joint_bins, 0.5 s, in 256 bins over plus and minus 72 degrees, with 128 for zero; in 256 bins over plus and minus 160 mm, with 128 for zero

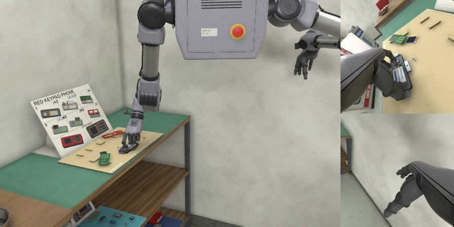R joints -13 72 124 45 -58 38, 456 -444 344, 0 0 -100, 100 0 0, 96, tips 15 -12 123, 26 105 124, 5 106 125, -16 106 122, -40 102 103. L joints 15 7 56 -5 -107 162, 342 391 16, 0 1 -100, 97 -24 -1, 30, tips 15 -16 109, 24 -76 110, 5 -45 63, -12 -43 56, -28 -40 51. Torso joints 675. Base. Camera -1131 97 648, 95 6 -30, 6 -100 -2

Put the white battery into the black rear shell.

128 128 128 128 128 128 255 128 128 128 128 128 128 128 128 128 128 128 128 128 128 128 129 128 125 127 130 129 40 128 128 128 128 128 128 128 128 128 128 128 128 128 128 128 128 128 128 128
